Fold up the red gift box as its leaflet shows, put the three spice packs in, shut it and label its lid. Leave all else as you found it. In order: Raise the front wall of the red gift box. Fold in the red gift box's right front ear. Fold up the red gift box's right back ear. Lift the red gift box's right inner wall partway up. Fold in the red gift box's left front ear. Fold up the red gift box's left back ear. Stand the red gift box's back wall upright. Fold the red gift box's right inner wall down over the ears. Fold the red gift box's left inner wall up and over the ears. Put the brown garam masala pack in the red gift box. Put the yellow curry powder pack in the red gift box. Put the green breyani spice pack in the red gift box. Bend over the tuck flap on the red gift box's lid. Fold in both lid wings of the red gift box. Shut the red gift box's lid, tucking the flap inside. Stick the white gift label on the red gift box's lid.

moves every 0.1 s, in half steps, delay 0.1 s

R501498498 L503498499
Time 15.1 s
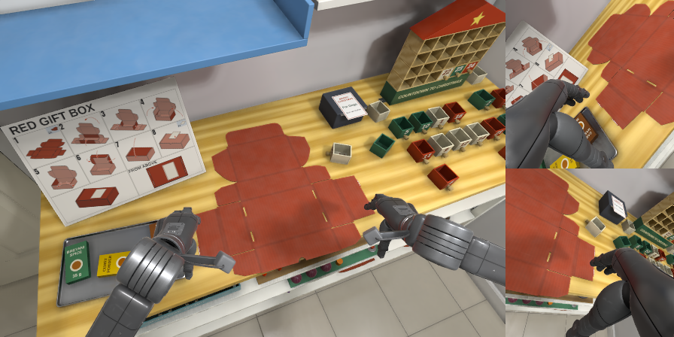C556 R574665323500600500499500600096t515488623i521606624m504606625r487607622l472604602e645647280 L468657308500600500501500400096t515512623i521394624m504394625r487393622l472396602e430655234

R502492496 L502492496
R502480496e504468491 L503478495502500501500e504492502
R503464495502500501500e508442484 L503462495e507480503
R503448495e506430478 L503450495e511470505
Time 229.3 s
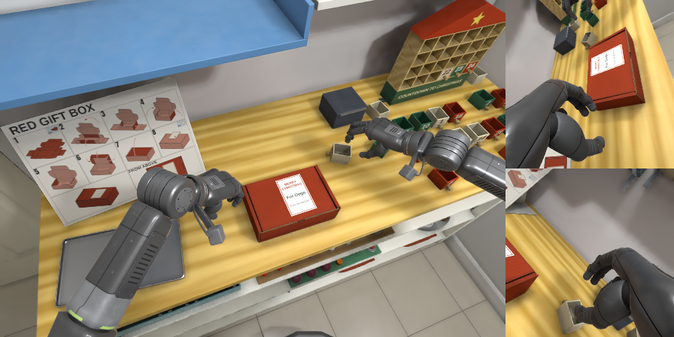C556 R573661382471591530437458565041t515519625i523574625m507574625r490540566l479539559e667636309 L484656331494600506428500431040t515481624i524426626m506426625r490460566l478461560e438622243

hold
hold
hold
hold
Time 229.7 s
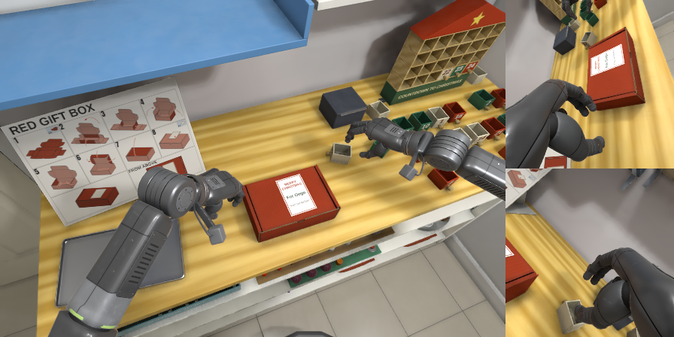C556 R573661382471591530437458565041t515519625i523574625m507574625r490540566l479539559e667636309 L484656331494600506428500431040t515481624i524426626m506426625r490460566l478461560e438622243

hold
hold
hold
hold
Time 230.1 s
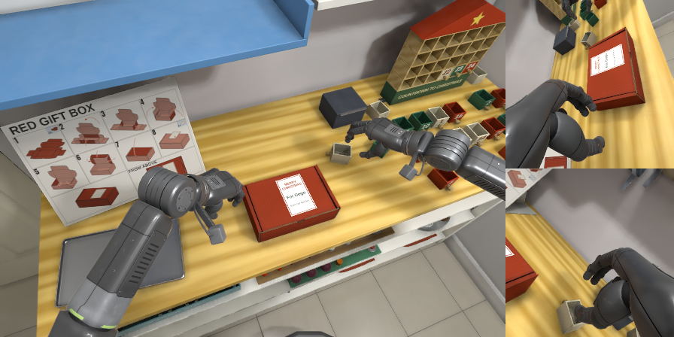C556 R573661382471591530437458565041t515519625i523574625m507574625r490540566l479539559e667636309 L484656331494600506428500431040t515481624i524426626m506426625r490460566l478461560e438622244

done
